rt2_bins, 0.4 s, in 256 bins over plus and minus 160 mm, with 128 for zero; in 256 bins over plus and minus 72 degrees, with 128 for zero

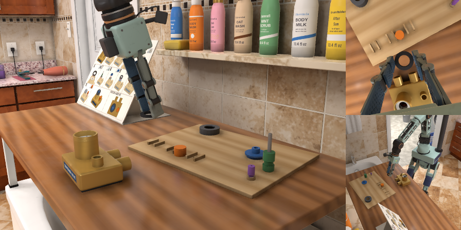R 546 -61 144, 28 -14 -95, -50 -87 -2, 42. Base. Camera -39 -463 302, 83 49 -25, 50 -86 -2

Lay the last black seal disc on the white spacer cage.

0 76 183 135 128 129 128 188 128 128 128
